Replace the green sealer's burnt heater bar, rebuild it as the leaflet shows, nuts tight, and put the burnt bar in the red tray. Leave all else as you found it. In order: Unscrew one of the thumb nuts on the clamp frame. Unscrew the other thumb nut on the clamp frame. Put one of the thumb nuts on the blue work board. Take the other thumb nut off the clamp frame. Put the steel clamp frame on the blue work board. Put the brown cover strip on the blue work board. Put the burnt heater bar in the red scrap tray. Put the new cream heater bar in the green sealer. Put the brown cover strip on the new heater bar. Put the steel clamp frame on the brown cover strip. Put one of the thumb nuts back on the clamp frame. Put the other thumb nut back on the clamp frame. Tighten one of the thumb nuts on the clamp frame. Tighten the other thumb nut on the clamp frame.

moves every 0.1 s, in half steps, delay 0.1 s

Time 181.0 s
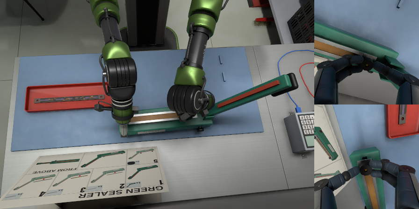C571 R484701305500600501498499600019t500478630i512514631m488514631e462648406 L543701311500600500593500537019t500521630i512485631m488486631e545623387

R501498502501618502500t500510495i500493497m500493496 L499498503498618501500
R501498502499630503500 L500496504498630501500i500505497
R500496500497634504500t500509496 L500496504499634498500t500492496i500506497m500505497
R498496501497636504500 L502496504497636499500t500491496i500507497m500506497
R498496501499636503500 L502496504497636499500
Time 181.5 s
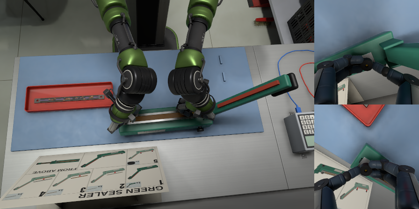C571 R485702305501600501573498568016t500480628i512513630m488513630e467644399 L543701312498600501589502455016t500519629i512485630m488486630e547638402

R499496503499636503500m500493497 L502496504496636500500
R499496503502636504500 L502496504496636500500
R497496504502630504500 L501496502496628500500
R496494504502594504500 L501496502496594500500
R496494506502554504500
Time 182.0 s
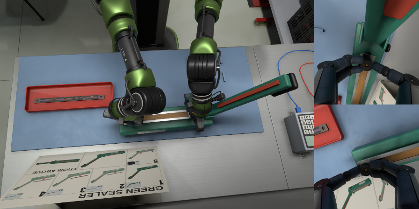C571 R485702304501600500599499490016t500480628i512513630m488513630e473630384 L543701312500600502524502403016t500519629i512486630m488486630e553647414

hold
L501496502
hold
hold
R498496505
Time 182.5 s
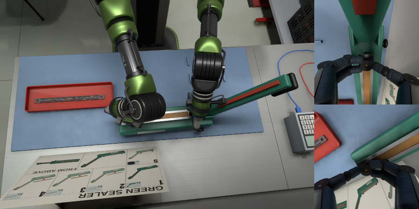C571 R484701304499600500594501467016t500480629i512513630m488514631e474624379 L543701312500600500501500400016t500519629i512485630m488486630e554648416

hold
Rt500504498i500497498m500496498 Lt500496498i500503498m500504498
R498496505499498498500t500501500i500499500m500499500 Lt500501500i500501500m500501500
R498496505499494498500t500498500i500501500m500501500 L501496502501494502500t500502500i500499500m500499500
R498498505500488500500t500497500i500502500m500502500 L501496502501488502500t500503500i500498500m500497500
R500498504502464499500t500496499i500503499m500503499 L501498502501462502500t500503500i500496500m500496500
R500500504502426499500t500496500i500508499m500508499 L499500503503426501500t500505500i500493500m500493500
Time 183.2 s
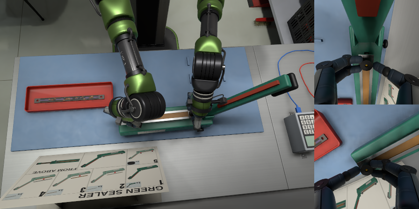C571 R484701305499600500596501471021t500478629i512516631m488516631e474625379 L543701312500600500505500400021t500522629i512483631m488483631e554648416

R499500503501392497500t500498501m500509500 L499500503502392499500t500502500m500493499
R497498504499372498500t500500501i500505500m500506500 L498498501499374498500m500496499
R497496504498366501500m500502500 L498496501499366498500
R497496504498364501500 L500496500499362498500
R497498504498364501500 L500496500501362497500
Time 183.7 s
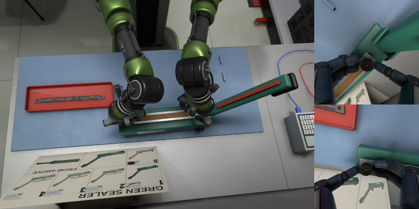C571 R485701305501600501589499546031t500475630i512523630m488524631e471637392 L543701312498600501573502432030t500524629i512477631m488477630e550644410

R497498504497364499500 L502496499501362497500
R499498503497362499500 L500496500501362497500
R498496501497362499500 L501496502501362497500
R498496501495386498500 L504494503503386496500
R497496499495428498500 L504494504503426496500
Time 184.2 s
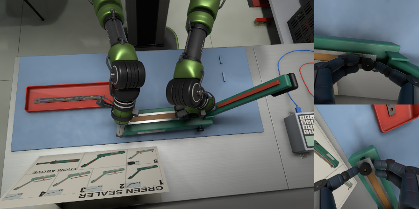C571 R484701305499600502513498599031t500476630i512523630m488524631e464647404 L542702311498600499598502521030t500524629i512477631m488477630e545630393

hold
hold
hold
hold
hold
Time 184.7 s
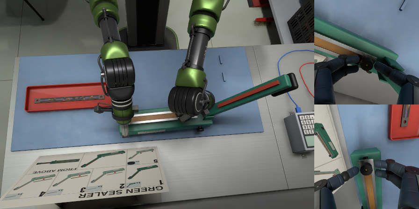C571 R484701305500600500491500600031t500476630i512523630m488524631e461648406 L543701312500600500590500543030t500524629i512477631m488477630e545622386

Rt500504500i500496501m500496500 L502498504500502500500t500496500i500505499m500504500
R501498502500502500500t500505500m500495500 Lt500495500
Rt500505500i500495500m500495500 L500498504500504500500i500505499m500504500
R502498504500504500500t500501500i500495500m500495500 Li500505500m500504500
Rt500499500i500495500m500495500 L500498504498504501500t500501500i500505500m500504500
R500500504500504500500i500495500m500495500 L500498504498504501500i500505500m500504500
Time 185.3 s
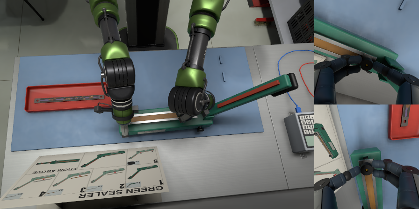C571 R484701305500600500492500600022t500479630i512518631m488518631e461648406 L543701311500600501591500542022t500520629i512482630m488481630e545622386

R499498503500510500500i500495500m500495500 L500498504500510500500i500499500m500504501
R501498502500520500500i500500499m500495500 L502498504500520500500i500499500m500504501
R501498502501554502500t500505498i500498499m500498499 L502498504500554500500m500505500
R501500502501590502500t500509495i500496497m500496497 L502498504500590500500t500497499i500503499m500501499
R501500502499618503500 L500498504500618500500t500494497i500505498m500502498
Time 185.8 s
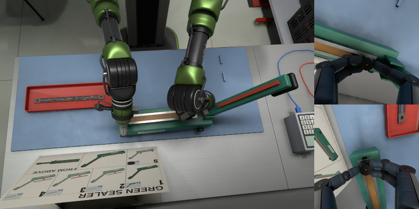C571 R484701305500600501500499600019t500478630i512514631m488514631e462648406 L543701311499600500594500535020t500522630i512483631m488486631e545625389

R501498502499630503500t500507497i500495498 L501498506499630498500t500491495i500508497m500504497
R499496503497636504500t500507497i500495498m500496498 L501498506497636499500t500491495m500505497
R499496503497636504500t500508496m500495497 L503498505497636499500t500491496i500509497m500506497
R499496503497636504500t500509495i500494497m500494497 L503496505497636499500
R499496503499636503500t500509496 L503496505496636500500
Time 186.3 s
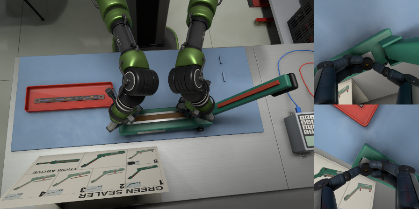C571 R484702305501600501579499561017t500480629i512513630m488514630e469642397 L542701311499600501584502447017t500520628i512485630m488487630e548640405

R499496503499636503500 L504496504496636500500i500507496
R499496503501630502500 L504496503496630500500
R497494504502594504500 L504496500494594501500
L504496500494554501500
R498494505501522502500
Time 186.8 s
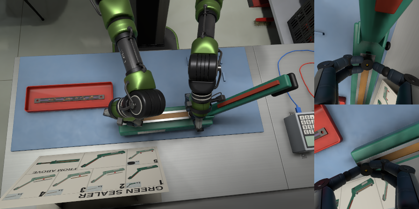C571 R484702304501600500597499476016t500480628i512513630m488514630e474627381 L542701312500600502511502401016t500520629i512485631m488487630e554647415

hold
hold
hold
hold
L502498504500500500500
hold
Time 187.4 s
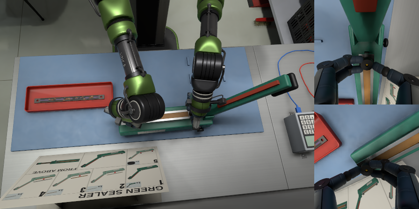C571 R484702305500600501594500466016t500481629i512514630m488514630e474624378 L542701312500600500501500400017t500519629i512485631m488486630e554648416

hold
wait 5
R500496504t500505498i500495498m500495498 L503498501500498500500t500494497i500506497m500505497
R500496504500494500500t500502499i500498499m500498499 L504496500500496500500t500498499i500502499m500501499
R500496504500490500500t500499500i500501500m500501500 L504496500500490500500t500501500i500499500m500499500
R500498504498478501500t500498500i500502500m500502500 L504496500500478500500t500502500i500498500m500498500
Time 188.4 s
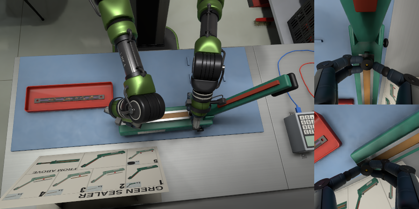C571 R484701305500600501594501467018t500480629i512514631m488515630e474624378 L542701312500600500502500400018t500520629i512484631m488486630e554648416

R502498504497444499500t500497500i500503500m500503500 L504498503500444500500t500504500i500497500m500497500
R501498502499406498500t500496500i500505500m500505500 L502498504500408500500t500505500i500495500m500495500
R499498503499380498500t500495500i500507500m500507500 L499498503500380500500t500505500i500494500m500492500
R497498504500368500500t500497500m500505500 L497496499499368498500t500501500
R497498504498364501500t500499500 L499496498499364498500m500496500
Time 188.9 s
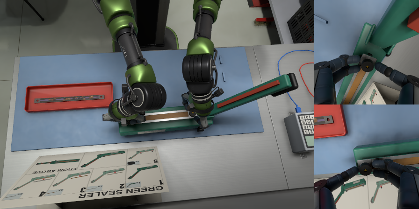C571 R485701305501600501598499518030t500474629i512521631m488521631e473633387 L543701312499600501551502414030t500526629i512478631m488479630e552646413

R497498504498362501500t500502500 L499496498498364496500m500499500
R497496504498362501500 L502496499498362496500t500499501
R497496504497364499500 L502496499501362497500
R496496502496364500500 L503496501501362497500
R497496499495370498500 L501494502501370497500
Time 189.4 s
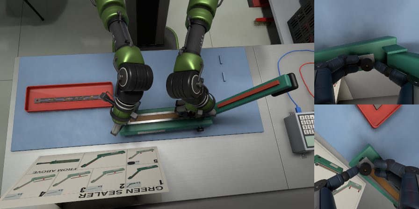C571 R485701305500600503541498591030t500476629i512523631m488523631e466645402 L542702312498600500600502493031t500524630i512476631m488477631e546635399

R499496498495406498500 L504494504503406496500
R499496498 L504494504
L503496505502478499500
hold
R502498504500498500500
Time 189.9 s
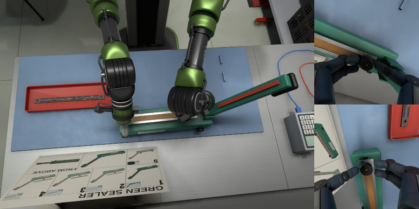C571 R484701305500600500492500600030t500476629i512523631m488523631e461648406 L543701312500600500590500543031t500524630i512476631m488477631e545622386

L502496504
hold
Rt500505500i500495500m500495500 Lt500495500i500505500m500505500
R499498503500502500500 L502498504498502501500
Rt500505500i500495500m500495500 L500498504498504501500t500495500i500505500m500505500
R499498503500504500500t500499500i500495500m500495500 L500498504t500499500i500505500m500505500
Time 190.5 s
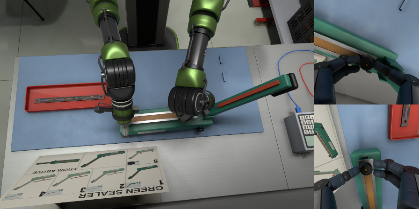C571 R484701305500600500491500600024t500479629i512520631m488520631e461648406 L543701311500600500590500543024t500521630i512480631m488480631e545622386

Ri500495500m500495500 L499498503500504500500i500505500m500505500
R500498504500504500500i500495500m500495500 L499498503500504500500i500505500m500505500
R501498502500506500500i500499500m500495500 L500498504500506500500i500500499m500505500
R500498500500512500500t500502499i500499499m500499499 L502498504500512500500t500496498i500502499m500501499
R500498500500536500500t500507497i500497498m500498498 L502498504500536500500t500492496i500504498m500503498
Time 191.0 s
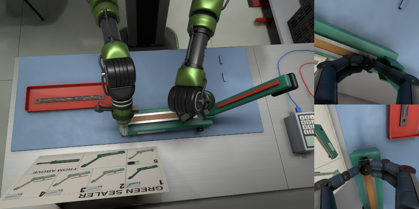C571 R484701305500600501494499600020t500477630i512515631m488514631e461648406 L543701311500600500591500540019t500521630i512484631m488485631e545623386

R501498502500574500500t500510496i500494497m500495497 L502498504500574500500t500491495i500505497m500504497
R501498502500606500500t500507497i500495498m500495498 L500498504498606501500
R501498502499624503500m500495497 L500498504498624501500i500506497m500505497
R501498502499632503500t500507496i500495497m500494497 L500498504497632499500t500491496i500507497m500506497
R501498502497636504500t500508496i500494497 L502496504498636496500t500490495
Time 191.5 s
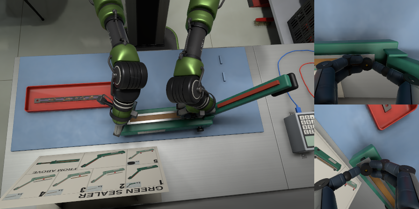C571 R484702305501600502534498594017t500480629i512514630m488514630e465646403 L543701311498600500600502500017t500519629i512484630m488485630e546634397

R501496502497638504500m500494497 L502496504496636497500
R499496503500638504500 L502496504497636499500t500491495i500508496m500507496
R499496503500636504500 L502498504496636500500
R499496503502636504500 L502498504496636500500
R497494504502614504500 L501496502496612500500
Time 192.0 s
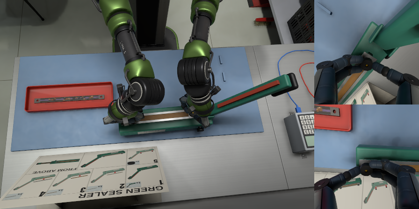C571 R485702305501600500598499518016t500480628i512514630m488514630e472635389 L543701312499600502550502413017t500519629i512484631m488485630e551645411

R497494504501574502500 L503496501496572500500
hold
hold
hold
hold
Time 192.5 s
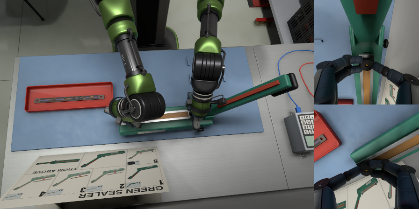C571 R484702305500600500595500468016t500480628i512514630m488514630e474625379 L543701312500600500502500400017t500519629i512484630m488485630e554647415

hold
L501498502500500500500
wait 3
Rt500506497 Lt500492497i500507497m500506497
R499496503500498500500t500503499i500498499m500497499 L503496501499496503500t500497499i500503499m500503499
R499496503500492500500t500499500i500501500m500501500 L503496501499490503500t500501500i500499500m500499500
R500496504500480500500t500498500i500502500m500502500 L503498501499478503500t500502500i500498500m500498500
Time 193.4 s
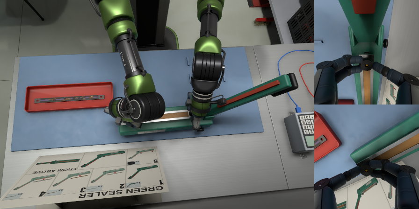C571 R484702305500600500595500467017t500480629i512514630m488514630e474624379 L543701312500600500501500400018t500519629i512484631m488485631e554647415

R500498504500444500500t500497500i500503500m500503500 L501498502501444502500t500503500i500497500m500497500
R500498504500408500500t500496500i500504500m500504500 L499500503500408500500t500504500i500496500m500496500
R500500504500382500500t500495500i500507500m500507500 L499498503500380500500t500504500i500494500m500494500
R498498505500370500500t500497500 L498498501499368498500t500502500
R498498505500364500500t500501500 L499496498499364498500
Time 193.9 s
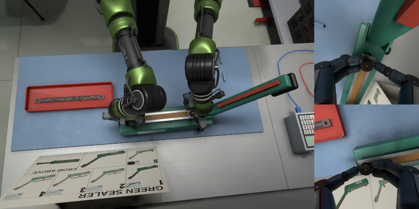C571 R485701304501600501600499510027t500475629i512519631m488519631e473633387 L543702312499600501543501410027t500524629i512480631m488480631e552646413

R497498504498362501500 L499496498501362497500
R497498504498362501500 L502496499501362497500
R496498502497364499500 L500496500501362497500
R496498502497364499500 L501496502501362497500
R498496501496370500500 L501494502501370497500
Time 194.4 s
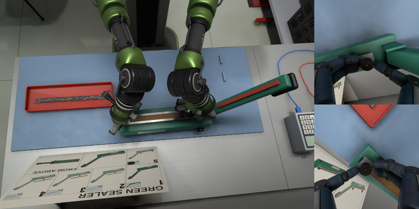C571 R485702305500600502549498587030t500476629i512523631m488523631e466645402 L543702312498600500599502483031t500524629i512477631m488477631e546635399

R500496500496406500500 L504494504503406496500
hold
R498498501497480499500 L505496506502478499500
hold
hold
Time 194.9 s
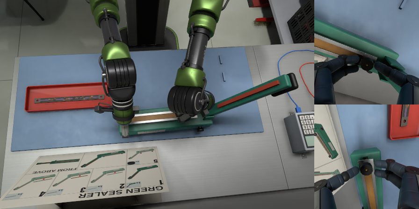C571 R484701305499600501492499600030t500476629i512523631m488523631e461648406 L543701311500600500591500541031t500525629i512477631m488477631e545622386

hold
hold
Rt500504501i500495500m500495500 L499498503t500495500i500505500m500505500
R502498504502502499500 L499498503500502500500
Rt500505500i500495500m500495500 L499496503500504500500t500495500i500505500m500505500
R502498504500504500500t500503500i500495500m500495500 Lt500500501i500505500m500505500
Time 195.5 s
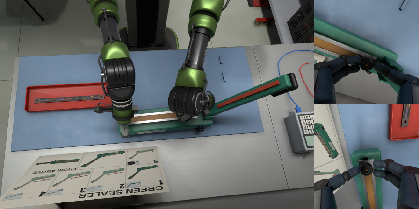C571 R484701305500600500491500600024t500479630i512520631m488520631e461648406 L543701311500600500590500543024t500521629i512480631m488480631e545622386

Rt500500499i500495500m500495500 L499496503498504501500t500501500i500505500m500505500
R500498504500504500500i500495500m500495500 L499498503498504501500i500505500m500505500
R499498503500508500500i500498500m500498500 L500498504500510500500i500503500m500505500
R501498502500520500500t500508497i500496498m500497498 L502498504500520500500i500500499m500505499
R501498502500554500500t500515492i500492495m500492495 L502498504500554500500t500496498i500503498m500502498
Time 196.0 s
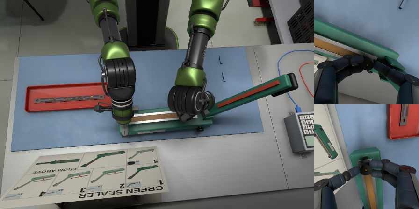C571 R484701305500600501494499600019t500478630i512515631m488514631e461648406 L543701311499600500591501541020t500522630i512485631m488486631e545623386

R501498502500590500500t500519488i500488493m500488493 L502500504500590500500t500489494i500508496m500506496
R500498504498618501500t500517489m500488493 L501498506500618500500t500486492i500511495m500508495
R500496504499632503500t500517490m500488493 L501496506497630499500t500486492m500509495
R500496504499636503500 L503496505497634499500t500486492i500512494m500510495
R502496504499638503500 L503496505497636499500t500485491i500514493m500511494
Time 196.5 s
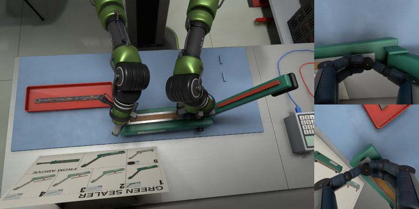C571 R484702305501600502551498586015t500482628i512514630m488514630e466645402 L542702311498600501598502482016t500520628i512485630m488488630e546635398

R500496504498638505500 L503496505497636499500t500484490m500512493
R500496504500638504500 L504496504497636499500t500484491
R500496504500636504500 L504496504496636500500i500514492
R500494504502630504500 L505496502496628500500
R500494504502596504500 L505494502493594499500
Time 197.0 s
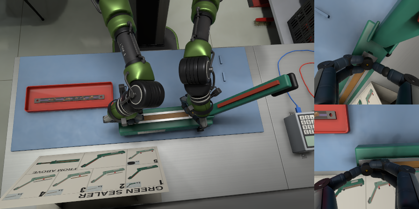C571 R484702304502600500600498508015t500482628i512514630m488514629e472633387 L542702312499600502542503409015t500519628i512486630m488488630e552646412

hold
L506494499496522500500
hold
hold
hold
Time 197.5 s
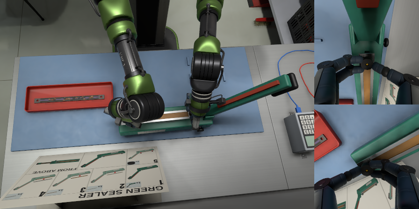C571 R484702304500600501595500468015t500482628i512514630m488514629e474624379 L542702312500600500502500400015t500519628i512485630m488488630e554648416

hold
hold
Rt500516492m500488494
R503492505
hold
hold
R504492504 Lt500486492i500516491
hold
hold
Ri500487493m500487493 L504498503
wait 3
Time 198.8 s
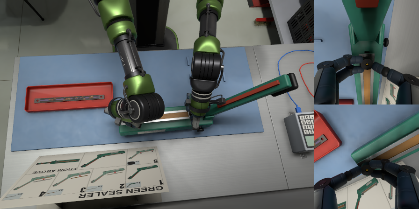C571 R484702304500600501595500468015t500482629i512514630m488514630e474624378 L542702312500600500502500400015t500519628i512485630m488489630e554648416

L502498504
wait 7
Rt500514492i500489494m500489494 L505496502t500488494i500514493m500510494
Rt500506497i500495498m500495498 L507496501500496500500t500495498i500506498m500504498
Rt500499500i500501500m500501500 L507496501500492500500t500501500i500500501m500499500
R503490505t500498500i500502500m500502500 L506496499500480500500t500502500i500499500m500498500
R503476505498496501500t500498499i500503499m500503499 L505498502501446502500t500503499i500498499m500497499
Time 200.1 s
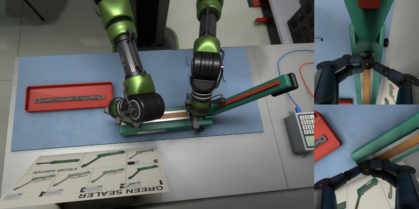C571 R484701305500600501595500468018t500480630i512515631m488516631e474624379 L542701312500600500504500400018t500520629i512483631m488488631e554648416

R503458505500490500500t500497499i500504499m500503499 L505498502501408502500t500504499i500497499m500496499
R500438509500480500500t500490499i500512499m500512499 L503498501500380500500t500505500i500493499m500490499
R492428515500470500500t500492500i500511500m500511500 L500496500499368498500t500505501i500495500m500489500
R480430532500464500500 L497496499499364498500t500501501m500492501
R468438552500458500500 L497496499499362498500t500498501m500498501
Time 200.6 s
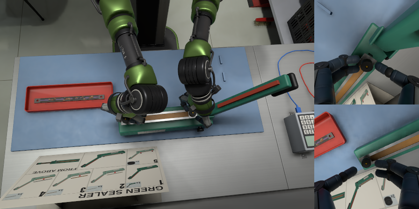C571 R484691306500600500598500479038t500471629i512526630m488526630e473629383 L543702312498600501567502425032t500527629i512477630m488477630e551645411

R460448567500456500500m500501500 L500496500501362497500
R455454576500454500500 L500494500501362497500
R454456579501454502500 L501496502503364496500
R453458577501454502500 L504494503503370496500
R456462573501458502500 L504494504503406496500
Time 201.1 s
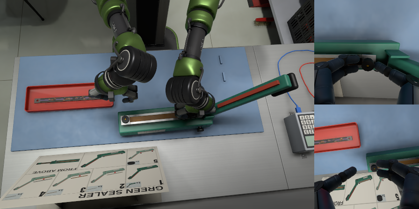C571 R477682317501600500600499507040t500471629i512528630m488528630e467643399 L542702311498600500600502503030t500524629i512477630m488476631e545632395

R461466566501462502500 L504494504501446497500
R469472554501470502500
R478478540500476500500
R486486527
hold
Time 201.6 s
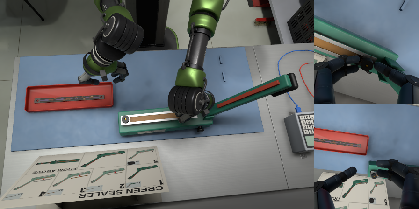C571 R469675330500600500594500533040t500471629i512528630m488528630e462651412 L543701312500600500590500544030t500524629i512477630m488476631e545622386

hold
hold
hold
hold
hold
hold
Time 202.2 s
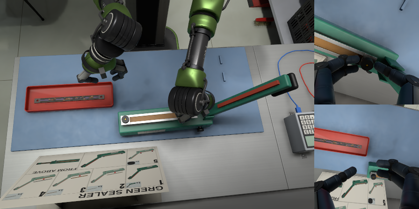C571 R469675330500600500594500534040t500471629i512528630m488528630e461651413 L543701311500600500590500543030t500524629i512477630m488476631e545622386

R498502501
hold
hold
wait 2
L500498504500502500500t500495500i500505500m500505500
hold
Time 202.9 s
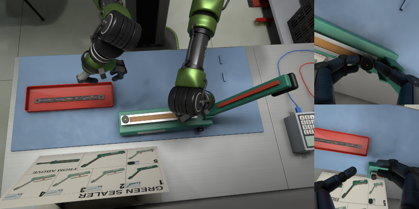C571 R468675330500600500594500534040t500471629i512528630m488528630e461651413 L543701311500600500590500543030t500524629i512477630m488476631e545622386

L502498504500504500500t500495500i500505500m500505500
Lt500501500i500505500m500505500
L500496504500504500500i500505500m500505500
L499498503500504500500i500505500m500505500
L500498504500510500500i500499500m500505500
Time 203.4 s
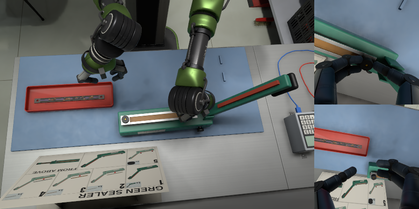C571 R469675330500600500594500534040t500471629i512528630m488528630e461651413 L543701312500600500591500542021t500521630i512483631m488483631e545622386

L502498504500518500500m500505500
L502498504498544501500t500493497i500505498m500504498
L503498505498572501500t500487493i500510495m500507495
L503498505500592500500t500487493m500507495
L501498506499596498500i500511495m500508495
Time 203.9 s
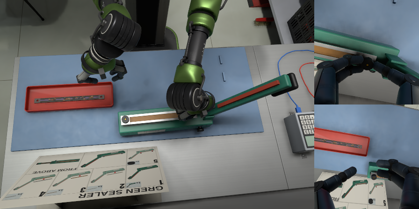C571 R468675330500600500594500534040t500471629i512528630m488528630e461651413 L543701311499600500598501522018t500521629i512485631m488487631e545628391

L502498508499572498500t500488493i500513494m500508495
L502496508499542498500t500487492i500515492m500509494
Lt500485491i500516491m500510493
hold
R502498504 Li500517491
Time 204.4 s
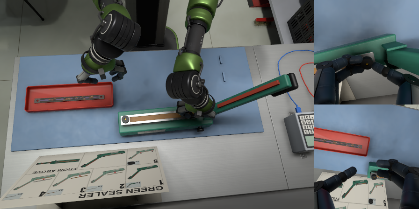C571 R468675330500600500594500534040t500471629i512528630m488528630e461651413 L542701311499600500597501478016t500519628i512483631m488488630e546636399

Lt500486492
R502498504 L502496504500500500500
hold
hold
hold
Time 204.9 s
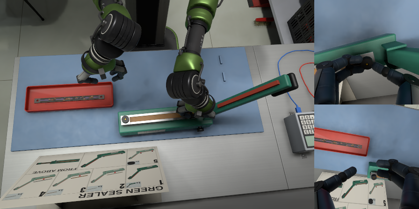C571 R468675330500600500594500534040t500471629i512528630m488528630e461651413 L542701311499600500597501477016t500519628i512483631m488488630e546636399

L502498504500500500500
hold
hold
hold
L502498504500500500500
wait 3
Lt500489494i500514492m500508494
Lt500496498i500506497m500503498
Lt500501500i500499500m500499500
Lt500502500i500498500m500498500
Lt500503500i500497500m500497500
Lt500504500i500496500m500495500
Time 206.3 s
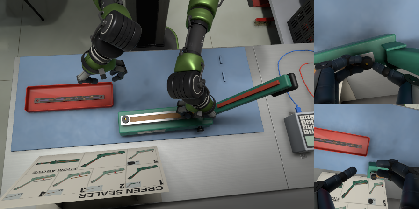C571 R469675330500600500594500534040t500471629i512528630m488528630e461651413 L543701311498600501597502478018t500520628i512482631m488488630e546635399

Lt500510501i500490500m500484500
Lt500507501m500485500
Lt500504501i500494500m500490500
Lm500497500
L501496502t500501501
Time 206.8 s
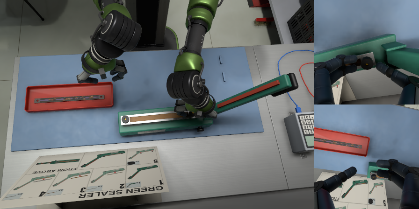C571 R469675330500600500594500534040t500471629i512528630m488528630e461651413 L542701311498600501597502478039t500528629i512472631m488472631e546635399

L502480504499502498500
L502460508t500502501
L502432521499504498500t500501500
L501412538499504498500
L499408570500508500500
